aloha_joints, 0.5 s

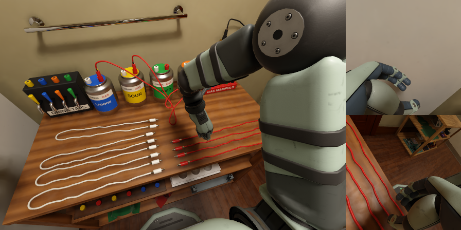R joints 150 -2 13 113 22 -62 162, 391 -210 126, 21 -5 -98, -94 -27 -19, 26, tips 12 20 104, 20 58 105, 6 59 105, -8 34 55. L joints 156 36 -11 121 37 42 92, 504 503 175, 91 7 -41, 15 -97 18, 27, tips 13 -20 104, 20 -59 105, 5 -59 106, -8 -34 55. Torso joints 594. Base. Head -16 50. Camera 128 -20 583, 62 -18 -77, -28 -96 0
[2.724, 0.631, -0.187, 2.117, 0.644, 0.737, 1.601, 0.33, 0.013, -0.020, 0.104, 0.020, -0.059, 0.105, 0.005, -0.059, 0.106, -0.008, -0.034, 0.055, 2.621, -0.043, 0.222, 1.965, 0.393, -1.079, 2.828, 0.32, 0.012, 0.020, 0.104, 0.020, 0.058, 0.105, 0.006, 0.059, 0.105, -0.008, 0.034, 0.055, 0.594, 0.000, 0.000, 0.000, -0.282, 0.872]

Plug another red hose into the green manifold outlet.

[2.723, 0.631, -0.187, 2.117, 0.645, 0.737, 1.602, 0.34, 0.012, -0.019, 0.104, 0.020, -0.059, 0.105, 0.006, -0.060, 0.105, -0.008, -0.034, 0.055, 2.404, 0.198, 0.574, 1.877, 0.617, -1.176, 3.015, 0.32, 0.012, 0.020, 0.104, 0.020, 0.058, 0.105, 0.006, 0.059, 0.105, -0.008, 0.034, 0.056, 0.594, 0.000, 0.000, 0.000, -0.282, 0.872]
